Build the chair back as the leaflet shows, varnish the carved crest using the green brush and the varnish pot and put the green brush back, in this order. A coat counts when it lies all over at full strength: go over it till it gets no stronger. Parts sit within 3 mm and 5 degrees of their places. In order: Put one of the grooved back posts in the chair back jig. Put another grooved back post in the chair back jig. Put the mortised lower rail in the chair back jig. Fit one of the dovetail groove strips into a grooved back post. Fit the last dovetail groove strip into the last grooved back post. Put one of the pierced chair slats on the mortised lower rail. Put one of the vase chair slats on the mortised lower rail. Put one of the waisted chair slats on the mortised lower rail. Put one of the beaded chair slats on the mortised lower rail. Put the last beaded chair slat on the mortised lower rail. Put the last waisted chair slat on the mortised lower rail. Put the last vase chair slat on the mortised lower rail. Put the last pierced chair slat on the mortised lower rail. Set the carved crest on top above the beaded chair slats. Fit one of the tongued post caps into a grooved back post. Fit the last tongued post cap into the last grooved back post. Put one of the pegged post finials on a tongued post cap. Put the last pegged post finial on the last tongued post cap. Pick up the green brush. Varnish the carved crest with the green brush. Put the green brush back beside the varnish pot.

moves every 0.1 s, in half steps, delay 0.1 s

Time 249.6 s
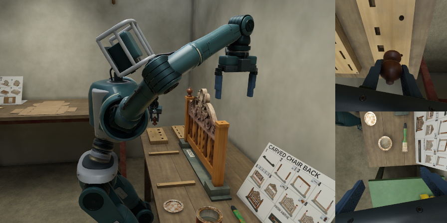C516 R557541450501600500594499534110e499521417 L482644705505594534401500516037e417568655

L555446399498554501500e477502490
L556448396498554501500e485504495
L555446395497552499500e497504499
L555448395498550501500e506502504
L555448393498548501500e516502509
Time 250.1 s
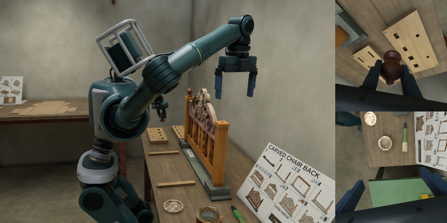C516 R557542450501600500594499534110e499521417 L497628678521594528421500561037e411568652

L555448393498548501500
L552448392498546501500
L550450392497544499500
L548450391499544498500
L546450392500544500500
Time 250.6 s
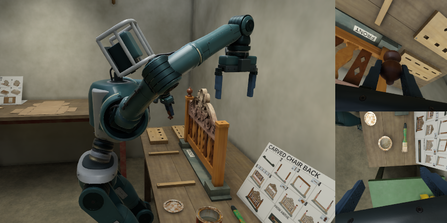C516 R557542450501600500594499534110e499521417 L511614649531594516454500589037e420568656

L543450391498544501500
L543450389498542501500
L540450388500542500500
L538452389500542500500e596474499
L535454387498542501500e600472493
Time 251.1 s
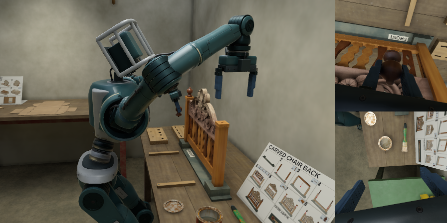C516 R557542450501600500594499534110e499521417 L523600619534594503493500600037e442565659

L535452387498542501500e605466483
L535456386498542501500
L537454385499544498500
L537456385499544498500
L537460387499546498500
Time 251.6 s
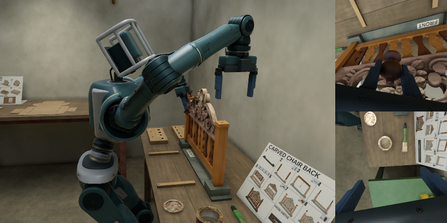C516 R557542450501600500594499534110e499521417 L534587588532594489533500594037e471556654

L539462386499546498500e592468438
L541464385498548501500e588470429
L546466386500548500500e586476419
L551472390499550498500e579486416
L556474390497554499500e573490407
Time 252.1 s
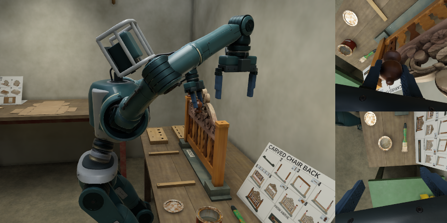C516 R557541450501600500594499534110e498521417 L545578557524594476571500570037e497548636

L561480392497556499500
L566486399499554498500
L564494411499548498500
L559502425499540498500
L542510449499526498500
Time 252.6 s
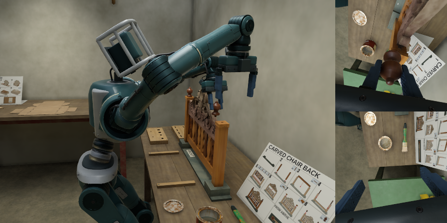C516 R557542450501600500594499534110e499521417 L562574529509594467596501528037e515547607

L526512473499514498500
L512508493499506498500
hold
hold
hold
hold
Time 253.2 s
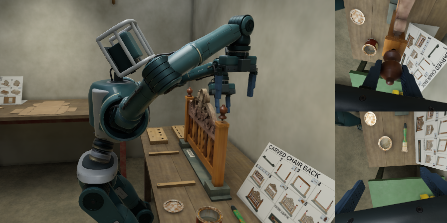C516 R557542450501600500594499534110e499521417 L567576524506594466598500518037e518548597

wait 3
L501506504
L503512503
L503516503
L501518502
L500518500
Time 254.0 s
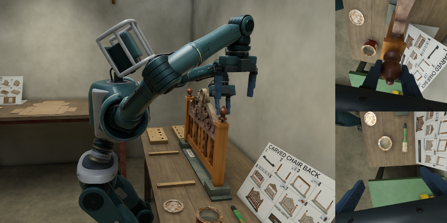C516 R557542450501600500594499534110e499521417 L567578525506594466598500518037e518549598

L500516500
L500510500
hold
hold
L500502500500500500517
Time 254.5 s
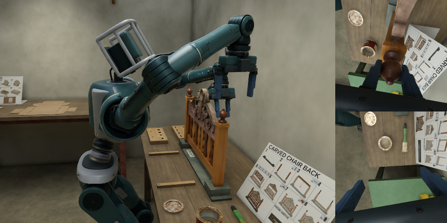C516 R556541450501600500594499534110e499521417 L567581525506594466598500518037e518551599

hold
hold
hold
R501508502500500500460 L500492500
R504520505500502500460 L500476500
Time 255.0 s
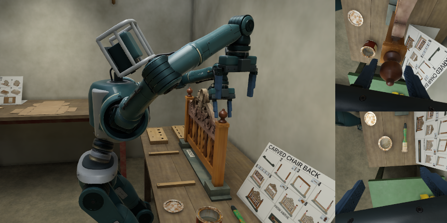C516 R557542450501600500594499534110e499521417 L567581525506594466598500518054e518551599

R512544508499510498460 L500456500
R518572514501520497460 L500438500
R520586518502534495460e510538477 L498438505
R520588518503550492468e508540477 L492450518503500501500
R519580516503558490500e510538481 L483466545507500502500
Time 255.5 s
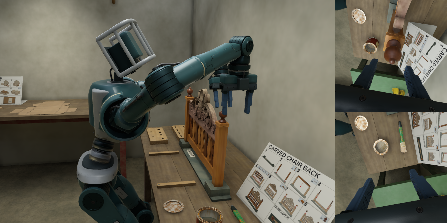C516 R561558454504600501599496515066e500527413 L567568526506594466598500518054e517545596

R519574516503562490500e511534485 L471470580511500502500
R518568514503562490500 L461472603513500501500
R518566514503562490500 L455472616514500503500
R516566513502560489500e513526495 L452474620514500503500e453478583
R516568513503562490500e517534493 L453474621514500503500e440464582
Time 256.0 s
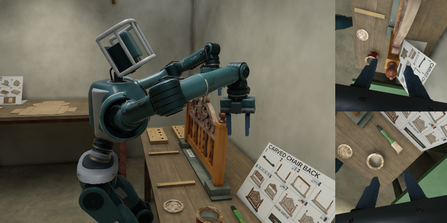C516 R566578458512599498590488458047e503534410 L557560550505597476598500518054e511540611

R518568512505562490500e519532499 L453474621512500504500e429460577
R518566512503562490500 L453474621512500504500e422456569
R515568511503562490500 L454474623512500504500e417460562
R516568513502562489500e525522509 L453474621512500504500e418466554
R517568511503562490500e530526512 L452474620512500504500e417470545
